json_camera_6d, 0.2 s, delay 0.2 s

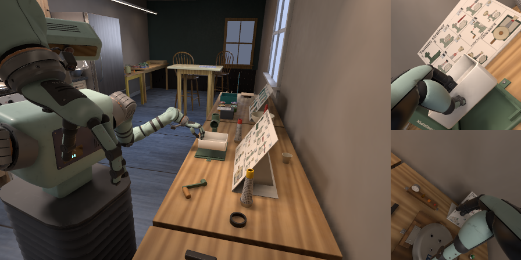R -141 45 296, -2 93 38, 91 18 -38, 81, tips 13 -10 103, 18 89 104, 3 90 105. L 28 45 1233, 38 89 26, -89 29 34, 0, tips 13 -35 103, 19 -44 105, 5 -44 104. Base. Camera 598, 2 -93 -37
{"right": {"position": [-0.141, 0.045, 0.296], "rotation": [0.423, -0.331, 0.844, 0.906, 0.179, -0.384], "gripper": 0.081, "thumb": [0.013, -0.010, 0.103], "index": [0.018, 0.089, 0.104], "middle": [0.003, 0.090, 0.105]}, "left": {"position": [0.028, 0.045, 1.233], "rotation": [-0.228, 0.362, -0.904, -0.895, 0.289, 0.341], "gripper": 0.000, "thumb": [0.013, -0.035, 0.103], "index": [0.019, -0.044, 0.105], "middle": [0.005, -0.044, 0.104]}, "base": [0.000, 0.000, 0.000]}

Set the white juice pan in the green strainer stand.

{"right": {"position": [-0.141, 0.046, 0.296], "rotation": [0.423, -0.331, 0.843, 0.906, 0.179, -0.384], "gripper": 0.081, "thumb": [0.013, -0.010, 0.103], "index": [0.018, 0.089, 0.104], "middle": [0.003, 0.090, 0.105]}, "left": {"position": [0.017, 0.063, 1.255], "rotation": [-0.226, 0.364, -0.903, -0.895, 0.288, 0.340], "gripper": 0.000, "thumb": [0.018, -0.069, 0.081], "index": [0.015, -0.024, 0.093], "middle": [0.003, -0.024, 0.090]}, "base": [0.000, 0.000, 0.000]}
